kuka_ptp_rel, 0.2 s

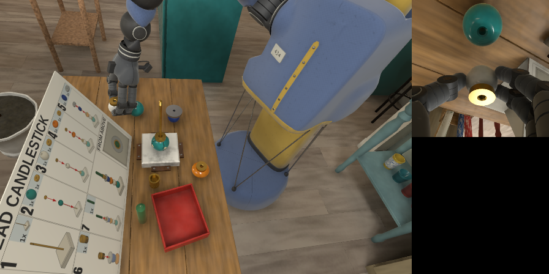R joints 128 36 -123 123 -64 1 82, 728 -173 76, 33 0 -94, 0 100 0, 38, tips 0 -31 176, 15 30 178, -15 30 178. Torso joints 464. Camera 862 399 663, -44 -44 -79, -82 54 16

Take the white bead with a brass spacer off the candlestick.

PTP_REL {A1 -2.25, A2 0.19, A3 -1.28, A4 -0.46, A5 1.37, A6 -2.66, A7 -0.91}
GRIP(23.1)
